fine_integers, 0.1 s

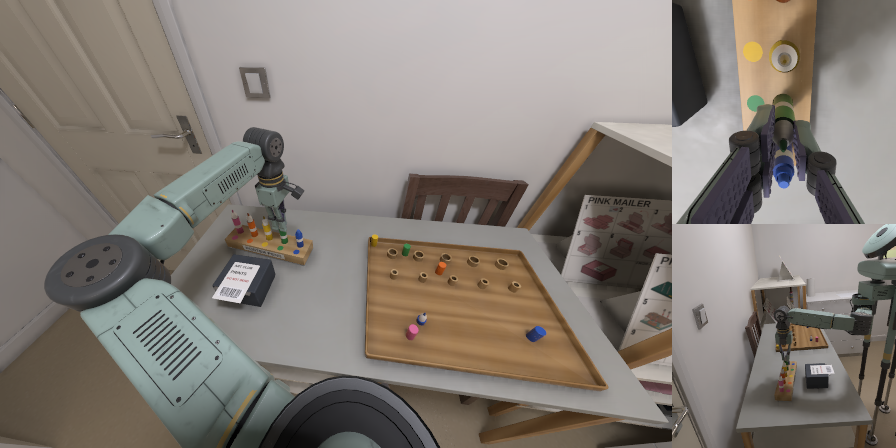R 722 244 124, 1 1 -100, 99 -16 1, 14. Base. Camera 237 10 581, 74 10 -67, 13 -99 0
72227,24358,12438,23909,20370,160,1381,0,0,0

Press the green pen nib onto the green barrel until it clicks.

72214,24456,12138,23912,20379,32,844,-3,3,0
